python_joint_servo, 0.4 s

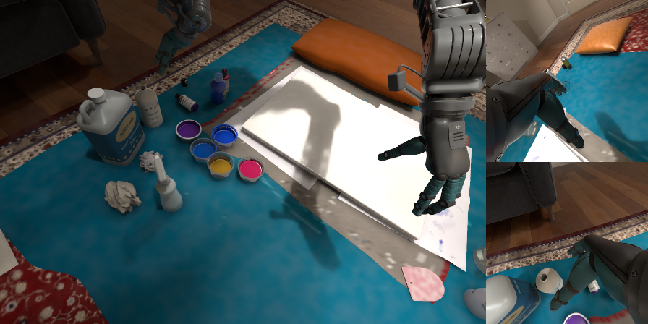R joints -22 43 -81 92 3 -76 -81, -143 -329 230, 29 -53 -79, -95 -5 -31, 96, tips 15 -12 123, 21 106 124, 4 106 125, -13 107 122. L joints 0 12 -36 97 -15 -61 43, 452 79 357, 0 0 -100, -100 0 0, 96, tips 15 12 123, 21 -106 124, 4 -106 125, -13 -107 122. Torso joints 31. Base. Camera 555 -308 711, -50 24 -83, 28 95 11
right.servo_j([-0.385, 0.754, -1.418, 1.603, 0.051, -1.327, -1.410])
right.gripper.move(0.096)
right.move_thumb(0.015, -0.012, 0.123)
right.move_index(0.021, 0.106, 0.124)
right.move_middle(0.004, 0.106, 0.125)
right.move_ring(-0.013, 0.107, 0.122)
left.servo_j([-0.003, 0.215, -0.631, 1.699, -0.253, -1.067, 0.753])
left.gripper.move(0.096)
left.move_thumb(0.015, 0.012, 0.123)
left.move_index(0.021, -0.106, 0.124)
left.move_middle(0.004, -0.106, 0.125)
left.move_ring(-0.013, -0.107, 0.122)
torso.move(0.031)
base.move(0.000, 0.000, 0.000)

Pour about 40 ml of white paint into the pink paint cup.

right.servo_j([-0.334, 0.686, -1.499, 1.488, 0.096, -1.398, -1.655])
